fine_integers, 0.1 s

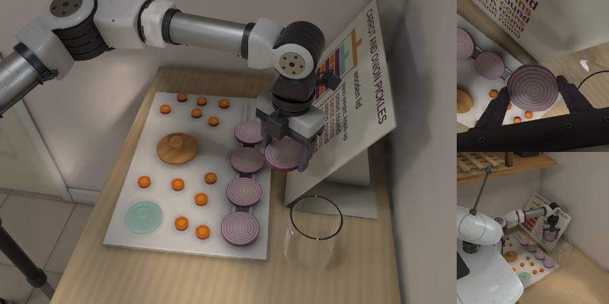R 789 247 155, 1 0 -100, 82 -57 0, 73. Base. Camera 765 -260 717, -11 66 -75, 99 15 -1
78933,24676,15532,-27837,-14553,-156,7334,0,0,0

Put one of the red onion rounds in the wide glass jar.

80541,20091,15732,-26379,-17198,-158,6900,0,2,0
